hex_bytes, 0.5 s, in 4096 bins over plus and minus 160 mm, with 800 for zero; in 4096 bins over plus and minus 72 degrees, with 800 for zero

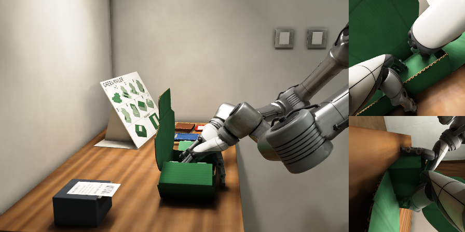R 41 431 1214, -76 66 -1, -8 -10 -99, 0, tips 17 41 134, 24 54 134, 5 54 135, -11 55 131. L 88 448 1101, -3 100 0, 99 3 -15, 103, tips 9 6 133, 25 -112 135, 6 -114 135, -12 -113 131. Base. Camera 463, 0 22 98, 100 1 0

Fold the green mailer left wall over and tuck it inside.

8697F485F800800800FFF81C8087F97FD7F27F38008008007FD8188067FC8037FE80080080006D8008008008008008007FD80F802800800800800800800
